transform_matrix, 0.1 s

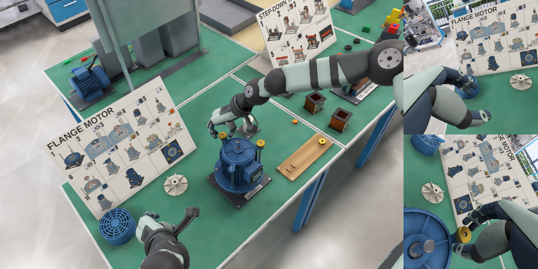R 632 -80 185, 0 0 -100, 80 60 0, 30, tips 11 18 104, 21 60 105, 5 61 105, -9 34 53. L 502 226 229, 22 -46 -86, -90 -43 0, 38, tips 13 -14 104, 20 -65 106, 5 -65 106, -8 -34 56. Base. Camera 179 297 902, 53 -35 -77, -64 -76 -10
right matrix: -0.599 0.801 -0.001 0.632 0.801 0.599 0.002 -0.080 0.002 0.000 -1.000 0.185; gripper: 0.030; thumb: 0.011 0.018 0.104; index: 0.021 0.060 0.105; middle: 0.005 0.061 0.105; ring: -0.009 0.034 0.053
left matrix: 0.372 -0.901 0.222 0.502 -0.776 -0.433 -0.459 0.226 0.510 -0.001 -0.860 0.229; gripper: 0.038; thumb: 0.013 -0.014 0.104; index: 0.020 -0.065 0.106; middle: 0.005 -0.065 0.106; ring: -0.008 -0.034 0.056
base: 0.000 0.000 0.000

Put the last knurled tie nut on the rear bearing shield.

right matrix: -0.595 0.804 -0.005 0.632 0.804 0.595 0.004 -0.081 0.006 -0.001 -1.000 0.194; gripper: 0.034; thumb: 0.012 0.016 0.105; index: 0.020 0.062 0.106; middle: 0.005 0.062 0.105; ring: -0.009 0.034 0.055
left matrix: 0.372 -0.901 0.221 0.503 -0.776 -0.433 -0.458 0.226 0.509 -0.001 -0.861 0.229
